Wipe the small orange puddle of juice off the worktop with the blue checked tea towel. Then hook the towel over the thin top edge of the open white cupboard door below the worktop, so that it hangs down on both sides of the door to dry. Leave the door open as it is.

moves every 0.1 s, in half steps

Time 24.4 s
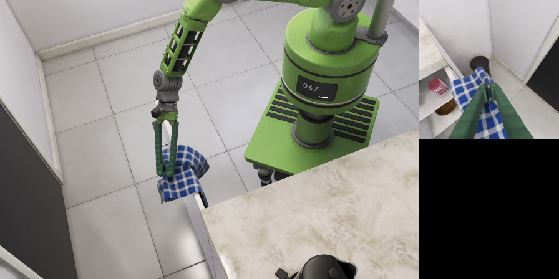C553 R438804439490577436401501517006e498660509

R496518499
hold
R500500500
hold
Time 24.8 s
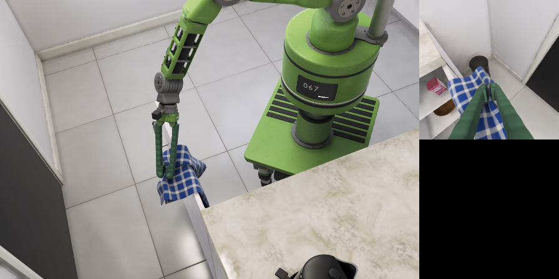C553 R438805439489576436402501517006e497662509

hold
hold
hold
hold
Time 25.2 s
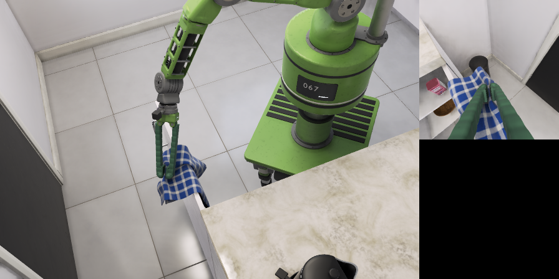C553 R438805439489576436402501517006e497662509

hold
R500500500500500500539
hold
hold
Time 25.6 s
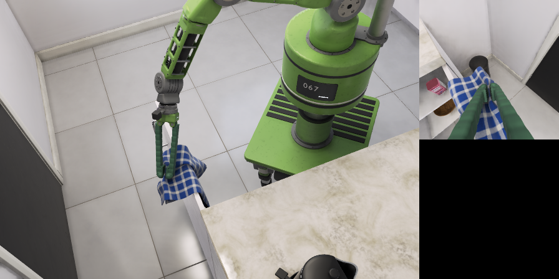C553 R438805439489576436402501517006e497662509

hold
hold
hold
hold
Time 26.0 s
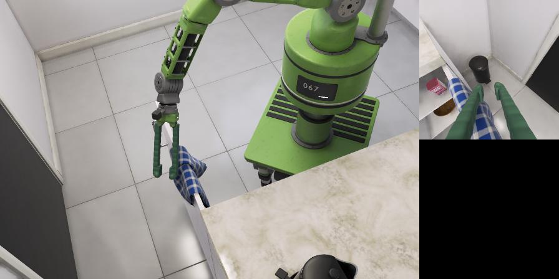C553 R438805439489576436402501517037e497662509

hold
hold
hold
R500498500500500500506
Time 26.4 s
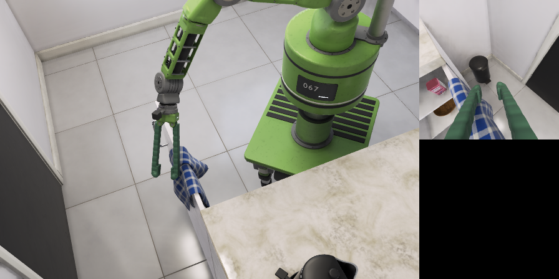C553 R438805439489576436402501517045e497662509

R499480502
R498454506500500500518
R500428511
R505410515500500500529
